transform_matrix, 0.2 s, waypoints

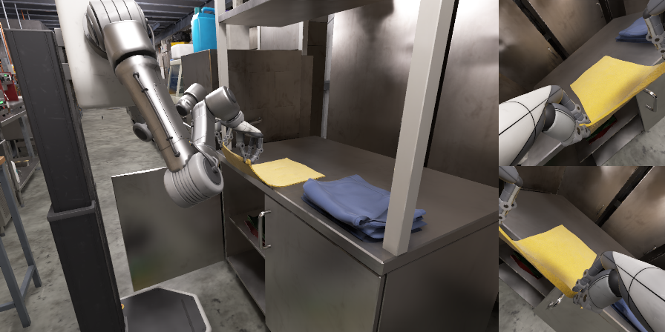R 441 -136 983, -4 0 -100, 99 10 -4, 0, tips 17 41 134, 26 55 136, 7 59 136, -11 51 132. L 443 100 982, -4 1 -100, -99 11 4, 0, tips 17 -43 134, 26 -53 135, 9 -54 136, -11 -51 131. Base. Camera 19 -987 1280, 42 85 -32, 89 -45 -2
right matrix: -0.104 0.994 -0.035 0.441 0.995 0.104 -0.004 -0.136 -0.001 -0.036 -0.999 0.983; gripper: 0.000; thumb: 0.017 0.041 0.134; index: 0.026 0.055 0.136; middle: 0.007 0.059 0.136; ring: -0.011 0.051 0.132
left matrix: -0.108 -0.993 -0.038 0.443 -0.994 0.108 0.007 0.100 -0.003 0.039 -0.999 0.982; gripper: 0.000; thumb: 0.017 -0.043 0.134; index: 0.026 -0.053 0.135; middle: 0.009 -0.054 0.136; ring: -0.011 -0.051 0.131
base: 0.000 0.000 0.000

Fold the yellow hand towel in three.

right matrix: -0.104 0.989 -0.107 0.464 0.995 0.104 -0.013 -0.138 -0.002 -0.107 -0.994 0.986; thumb: 0.021 0.077 0.117; index: 0.019 0.033 0.125; middle: 0.006 0.047 0.130
left matrix: -0.108 -0.988 -0.110 0.465 -0.994 0.107 0.016 0.099 -0.004 0.111 -0.994 0.985; thumb: 0.022 -0.079 0.116; index: 0.019 -0.033 0.126; middle: 0.005 -0.041 0.129
